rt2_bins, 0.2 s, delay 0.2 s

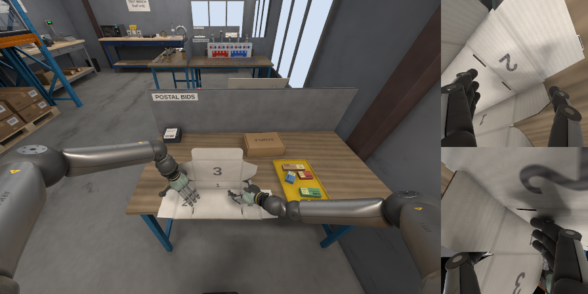R 603 -100 47, 69 53 -49, -72 57 -40, 68, tips 0 -47 145, 23 35 146, 0 39 146, -23 40 146. L 580 162 56, 8 -17 -98, 70 71 -7, 125, tips 0 72 145, 23 -71 147, 0 -71 147, -23 -70 147. Base. Camera 138 -2 745, 75 -2 -66, -3 -100 0

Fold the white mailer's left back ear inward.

0 128 128 128 128 128 128 118 128 128 128 128 128 128 128 128 128 128 128 128 133 133 128 124 124 110 20 128 127 127 128 130 128 128 130 128 128 130 128 128 128 128
